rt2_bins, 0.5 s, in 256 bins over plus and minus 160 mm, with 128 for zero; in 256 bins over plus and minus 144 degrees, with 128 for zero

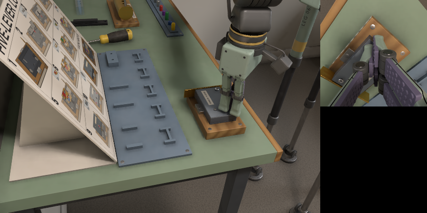R 719 127 61, 1 0 -100, 92 39 0, 0. Camera 1123 472 467, -43 -65 -63, -85 53 3

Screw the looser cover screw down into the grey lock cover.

0 128 126 129 128 128 96 255
